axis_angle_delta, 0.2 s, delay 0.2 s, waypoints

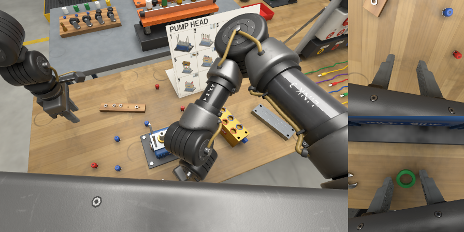R 237 -39 17, 6 5 -100, 61 -79 0, 45. L 383 359 140, 0 0 -100, -92 -39 0, 39. Base. Head 3 60. Camera 117 4 622, 50 2 -87, 5 -100 0

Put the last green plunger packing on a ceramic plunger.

right position: 0.0 0.0 -0.2; rotation: 0.34 -0.03 -0.94 0.2; gripper: 0.5
left position: 0.0 0.0 0.0; rotation: -0.69 0.38 -0.61 0.8; gripper: 3.8
base: 0.0 0.0 0.0
head: -0.7 -0.1
